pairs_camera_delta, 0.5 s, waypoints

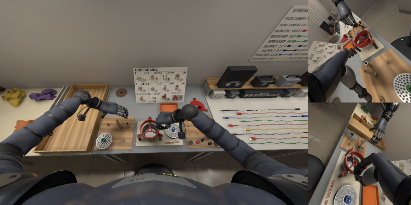R 48 147 627, 0 58 82, -97 -19 14, 11, tips 15 33 124, 24 58 125, 6 58 125, -10 42 56, -22 42 51. L -250 97 678, 0 58 81, -100 3 -2, 96, tips 15 30 113, 21 -123 113, 4 -124 114, -12 -124 111, -29 -118 91. Base. Head 0 54. Camera 1625, 0 -58 -81

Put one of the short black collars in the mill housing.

R: position x=-146 y=+27 z=-4 rotation rx=+1.1 ry=+16.5 rz=+26.0 grip=-11 thumb thumb_x=+1 thumb_y=+13 thumb_z=-4 index index_x=-2 index_y=-7 index_z=-3 middle middle_x=+1 middle_y=-6 middle_z=-3 ring ring_x=+0 ring_y=-1 ring_z=+1 little little_x=+1 little_y=+0 little_z=+0 | L: position x=-1 y=+0 z=+1 rotation rx=+0.0 ry=-0.3 rz=-0.4 thumb thumb_x=+0 thumb_y=+0 thumb_z=-1 index index_x=+0 index_y=-1 index_z=+0 middle middle_x=+0 middle_y=-1 middle_z=+0 ring ring_x=+0 ring_y=+0 ring_z=+0 little little_x=+0 little_y=-1 little_z=-2 | base forward=+0 left=+0 turn_left=+0.0
